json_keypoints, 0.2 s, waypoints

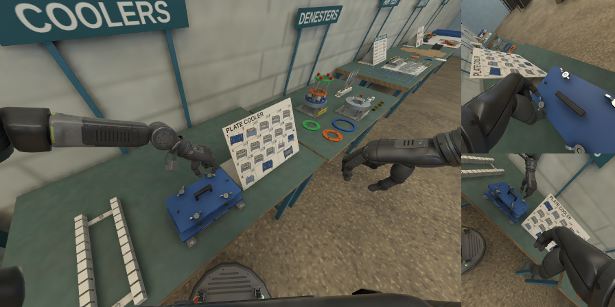R 266 -329 313, 0 0 -100, 69 72 0, 36, tips 15 21 124, 23 72 125, 6 72 125, -10 40 66, -21 39 60. L 428 71 152, -1 1 -100, -24 97 1, 18, tips 15 -24 124, 15 -70 125, 6 -43 74, -10 -40 66, -21 -40 59. Base. Head -3 46. Camera 71 -5 626, 69 -3 -72, -5 -100 0
{"right": {"points": [266.0, -329.3, 432.6, 246.8, -349.5, 312.6, 285.5, -309.3, 312.6], "thumb": [15.1, 21.3, 124.1], "index": [23.3, 72.4, 124.8], "middle": [6.3, 71.9, 125.1], "ring": [-9.6, 40.1, 66.0], "little": [-21.4, 39.0, 59.8]}, "left": {"points": [428.6, 70.7, 271.6, 423.0, 89.8, 151.8, 432.2, 53.1, 151.5], "thumb": [14.5, -23.8, 124.2], "index": [15.0, -69.9, 125.2], "middle": [5.8, -43.4, 74.0], "ring": [-10.0, -39.9, 66.1], "little": [-21.3, -39.5, 59.2]}, "base": [0.0, 0.0, 0.000], "head": [-0.047, 0.804]}

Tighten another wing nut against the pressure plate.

{"right": {"points": [266.2, -329.4, 432.3, 246.8, -349.6, 312.3, 285.7, -309.2, 312.3], "thumb": [15.0, 20.7, 124.1], "index": [23.3, 72.8, 124.7], "middle": [6.2, 72.6, 125.1], "ring": [-9.6, 40.1, 65.6], "little": [-21.4, 39.4, 59.2]}, "left": {"points": [440.9, 67.2, 265.0, 432.0, 85.0, 145.1, 449.5, 50.8, 144.9], "thumb": [14.5, -23.5, 123.5], "index": [14.8, -69.3, 125.2], "middle": [5.7, -43.4, 74.0], "ring": [-10.0, -40.0, 66.3], "little": [-21.0, -39.5, 59.3]}, "base": [-0.1, -0.1, 0.000]}
